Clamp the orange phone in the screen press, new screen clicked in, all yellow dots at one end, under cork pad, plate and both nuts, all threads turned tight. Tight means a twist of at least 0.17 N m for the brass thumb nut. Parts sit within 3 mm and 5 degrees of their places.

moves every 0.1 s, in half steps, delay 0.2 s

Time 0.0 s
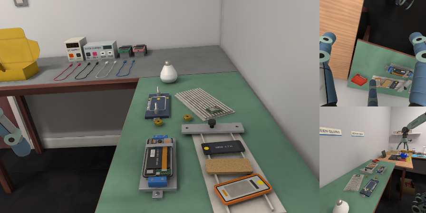C527 R432541304500600500524500597142t500418647i571541647m429541647e362446344

hold
B502502500
B506506500
B512512500
B518518501
B523523501
B528527501
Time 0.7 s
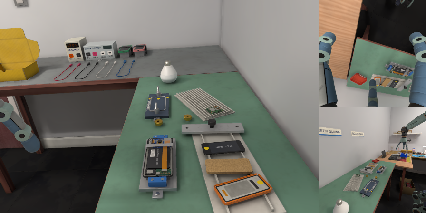C527 R438541308500600500524500597142t500418647i571541647m429541647e368446347

B532531501
B534534501
B535535501
B536535501
B535535501
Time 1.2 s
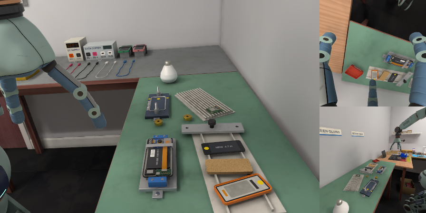C527 R459541321500600500524500597142t500418647i571541647m429541647e388446360

B533533501
B530530501
B526526500
B522522500
B517516501
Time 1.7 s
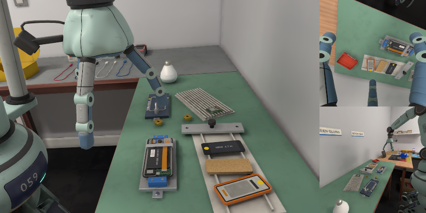C527 R480541334499600500523501597142t500418647i571541647m429541647e409446373

B511510501
B505505500
hold
hold
hold
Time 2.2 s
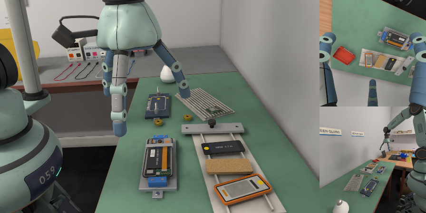C527 R486541338499600500523501597142t500418647i571541647m429541647e416446377

hold
hold
hold
R529512510500494500500t500503500i497498500m503498500
R562526518500488500500t500512500i490494500m510494500
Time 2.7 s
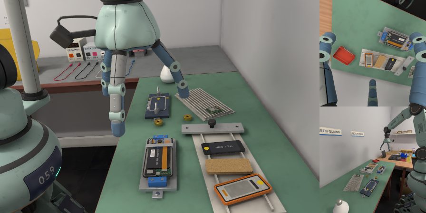C527 R486541338500600500523500597142t500418647i571541647m429541647e416446377

R585536523500484500500i490494500m510494500
R589542525500482500500t500510499i491495499m509495499
R588548527502478499500t500507499i491495499m509495499
R587550526500476497500t500506500i490495500m510495500
R583558524500476497500t500506500i489494500m511494500
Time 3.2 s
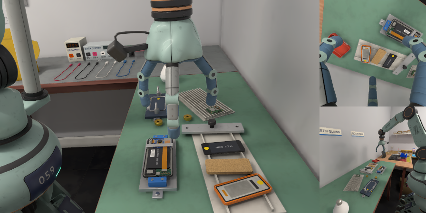C527 R507551343499600500508500600118t500432646i558533647m442533647e433453372

R579564522500476497500t500506500i489494500m511494500
R571572519500476497500t500507500i490494500m510494500
R561580517500478497500t500508500i496497500m504497500
R548588514500478500500t500508500i496497500m504497500
R536590512500480500500t500509500
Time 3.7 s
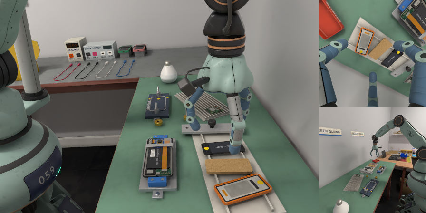C527 R527569349500600500486500599089t500442646i543525647m457525647e452468370

R521580506500484497500t500498500i498499500m502499500
R508564501500490497500t500505500i490494499m510494499
R503536500i499500500m501500500
R500512500t500510500i491495499m509495499
Rt500503500i504502500m496502500
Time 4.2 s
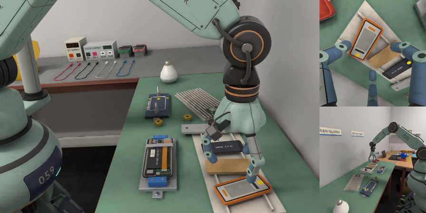C527 R533588351500600500473500596074t500450646i537521646m463521646e462478369

hold
R500500500
R500500500500498500500
Rt500485500i493496502m507496502
R500500500500500500500i493496502m507496502
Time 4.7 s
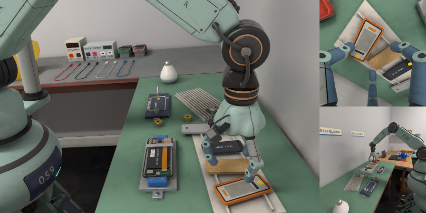C527 R533588351500600500473500596077t500454646i540523646m460523646e462478369

Ri492496501m508496501
Ri491495500m509495500
Ri490495499m510495499
Ri491495499m509495499
Ri491495499m509495499
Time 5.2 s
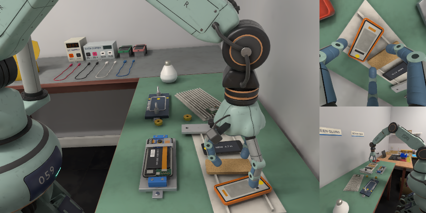C527 R533588351500600500473500596069t500439647i529517648m471517648e462478369

hold
hold
Rm502499500
hold
hold
R500518500t500499500
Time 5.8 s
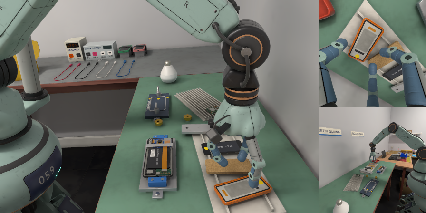C527 R533588351500600500473500596056t500439647i520512647m480512647e462478369

R498538501
R498550501
R501548502
R501538502
R500528500
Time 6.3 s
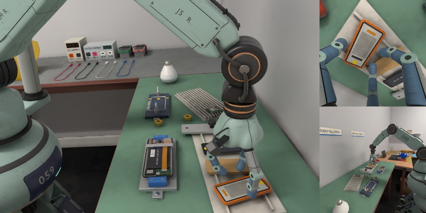C527 R533597351500600500473500596056t500438647i520512647m480512647e465483368

R500514500
hold
hold
Rt500514501i496498501m504498501
Rt500514500i494496498m507496498
Rt500514500i493496498
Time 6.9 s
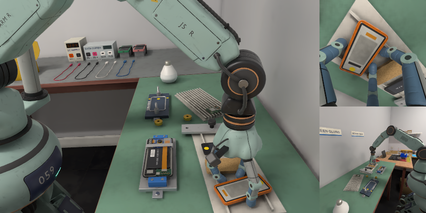C527 R533601351500600500473500596056t500438647i520512647m480512647e466485368

Rt500515499i493494496m507494496
Rt500515499i494494497m506494497
hold
Rm505493498
Rt500513499i496493498m504493498
hold
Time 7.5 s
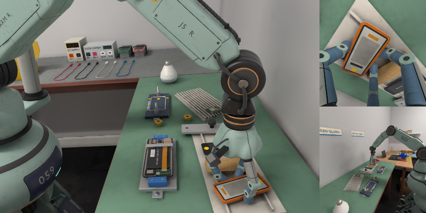C527 R533601351500600500473500596047t500448647i517513647m483513647e466485368

hold
R500484500
R500466500
R498448501
R497440505
R493446514
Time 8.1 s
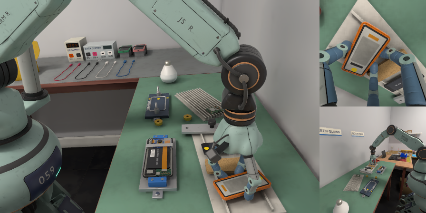C527 R533596351500600500473500596048t500448647i518513647m483513647e464481369

R490464522
R493482519
R498494507
hold
hold
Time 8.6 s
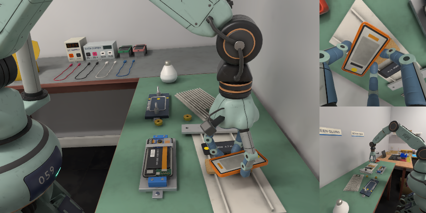C527 R531586355500600500473500596048t500448647i518513647m483513647e460475371

R489494525500494500500
R478488552500488500500
R468488574500484500500
R461494585500482500500
R459496592500478500500
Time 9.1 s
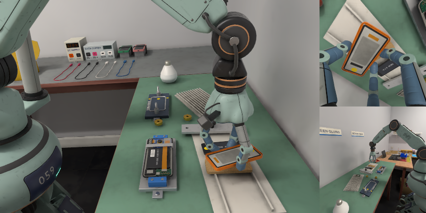C527 R528584362500600500467500594048t500448647i518513647m483513647e457471376

R461496590502476499500
R461498590503476500500
R461498588501476502500
R461500588500476500500
R461500590502476499500
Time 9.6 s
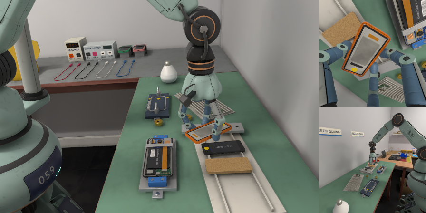C527 R518583387501600501448500585048t500448647i518513647m483513647e450464386

R461502590503478500500
R461502588501480502500
R465504579501484502500
R472506563501488502500
R483506535500492500500
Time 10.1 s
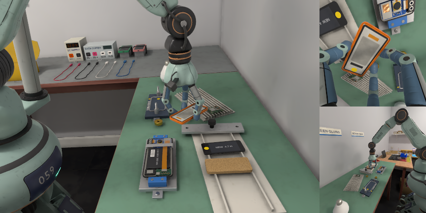C527 R507584411501600501431500573048t500448647i518513647m483513647e446461395

hold
R500500500503500500500
hold
hold
R488500526500490500500
